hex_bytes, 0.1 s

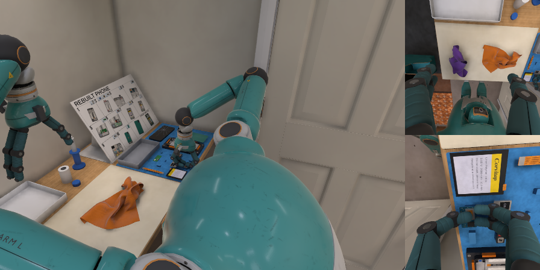R -60 656 855, 0 100 0, -94 0 34, 2, tips 0 -9 128, 12 10 130, -12 10 130. L -372 350 492, 0 100 0, 34 0 94, 126, tips 0 75 145, 12 -74 147, -12 -74 147. Base. Camera 664, 1 50 86, 100 -2 0

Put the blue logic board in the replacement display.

800800800800800800DCB8007EF807800800800800800800800800800800800800000800800800800800800800800800800800800
